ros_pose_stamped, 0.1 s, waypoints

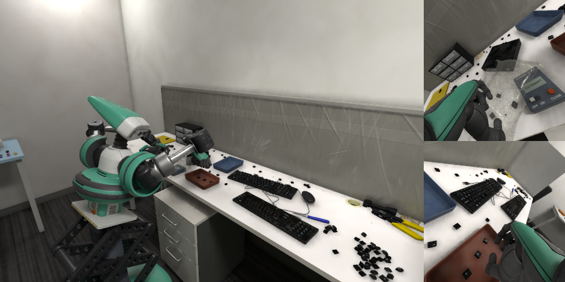R 552 -153 90, 1 0 -100, 14 -99 0, 10, tips 17 29 106, 17 65 108, 7 43 74, -10 40 66, -21 39 59. L 512 195 86, 0 -1 -100, -100 1 0, 28, tips 16 -17 107, 16 -76 108, 6 -43 75, -10 -40 66, -22 -39 59. Base. Camera -380 -977 702, 73 60 -33, 63 -78 -1
right_pose: {position: {x: 0.5516, y: -0.1527, z: 0.0900}, orientation: {x: -0.998, y: -0.069, z: -0.006, w: 0.001}}
right_gripper: {position: 0.0098}
right_thumb: {thumb_x: 0.0175, thumb_y: 0.0292, thumb_z: 0.1063}
right_index: {index_x: 0.0175, index_y: 0.0650, index_z: 0.1078}
right_middle: {middle_x: 0.0065, middle_y: 0.0430, middle_z: 0.0736}
right_ring: {ring_x: -0.0099, ring_y: 0.0399, ring_z: 0.0657}
right_little: {little_x: -0.0211, little_y: 0.0393, little_z: 0.0592}
left_pose: {position: {x: 0.5124, y: 0.1947, z: 0.0857}, orientation: {x: 0.704, y: -0.710, z: 0.002, w: 0.003}}
left_gripper: {position: 0.0276}
left_thumb: {thumb_x: 0.0162, thumb_y: -0.0169, thumb_z: 0.1070}
left_index: {index_x: 0.0165, index_y: -0.0757, index_z: 0.1081}
left_middle: {middle_x: 0.0062, middle_y: -0.0431, middle_z: 0.0745}
left_ring: {ring_x: -0.0101, ring_y: -0.0402, ring_z: 0.0659}
left_little: {little_x: -0.0215, little_y: -0.0387, little_z: 0.0591}
base: {forward: 0.0000, left: 0.0000, turn_left: 0.000}

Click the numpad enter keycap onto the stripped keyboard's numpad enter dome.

right_pose: {position: {x: 0.5515, y: -0.1533, z: 0.0898}, orientation: {x: -0.997, y: -0.073, z: -0.006, w: 0.002}}
right_gripper: {position: 0.0110}
right_thumb: {thumb_x: 0.0172, thumb_y: 0.0284, thumb_z: 0.1072}
right_index: {index_x: 0.0178, index_y: 0.0644, index_z: 0.1080}
right_middle: {middle_x: 0.0065, middle_y: 0.0433, middle_z: 0.0734}
right_ring: {ring_x: -0.0100, ring_y: 0.0400, ring_z: 0.0654}
right_little: {little_x: -0.0216, little_y: 0.0393, little_z: 0.0586}
left_pose: {position: {x: 0.5132, y: 0.1934, z: 0.0852}, orientation: {x: 0.708, y: -0.706, z: -0.001, w: 0.001}}
left_gripper: {position: 0.0283}
left_thumb: {thumb_x: 0.0162, thumb_y: -0.0171, thumb_z: 0.1070}
left_index: {index_x: 0.0165, index_y: -0.0750, index_z: 0.1081}
left_middle: {middle_x: 0.0063, middle_y: -0.0432, middle_z: 0.0737}
left_ring: {ring_x: -0.0101, ring_y: -0.0402, ring_z: 0.0660}
left_little: {little_x: -0.0209, little_y: -0.0388, little_z: 0.0583}
base: {forward: 0.0105, left: 0.0666, turn_left: -0.009}
